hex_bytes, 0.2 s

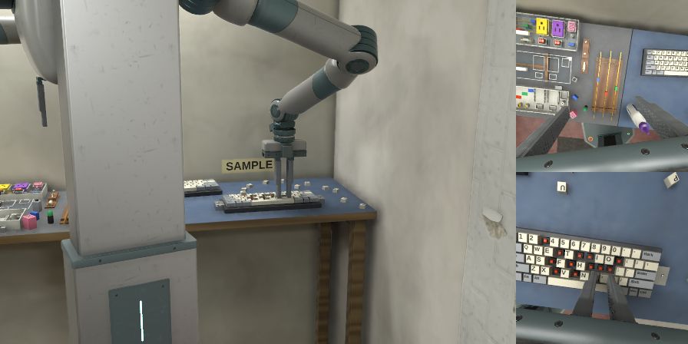R 79 492 1742, 0 100 0, 98 0 20, 20. L -548 261 1701, 0 100 0, 89 0 45, 128. Base. Camera 1334, 0 24 97, 100 0 0

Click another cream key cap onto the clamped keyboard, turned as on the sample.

8068047C5800800800D6C804806802800800800000800800800
